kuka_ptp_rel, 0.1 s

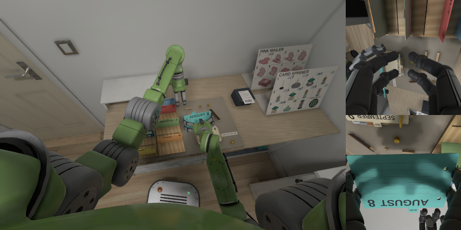R joints -19 -38 35 105 152 62 78, 487 -99 161, 75 10 -65, -24 96 -13, 126, tips 18 -81 141, 18 81 141, -18 81 141, -18 -82 141. L joints -15 32 45 23 74 -148 -89, 558 9 231, -28 -16 -95, 93 19 -31, 16, tips 18 16 147, 18 -16 147, -18 -16 146, -18 16 146. Torso joints 797. Base. Camera 101 6 849, 51 5 -86, 10 -99 0

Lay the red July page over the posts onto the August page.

R: PTP_REL {A1 1.83, A2 1.57, A3 0.45, A4 -0.92, A5 0.13, A6 5.80, A7 -4.20}
L: PTP_REL {A1 0.89, A2 -3.28, A3 1.60, A4 1.51, A5 -7.20, A6 5.66, A7 -5.81}
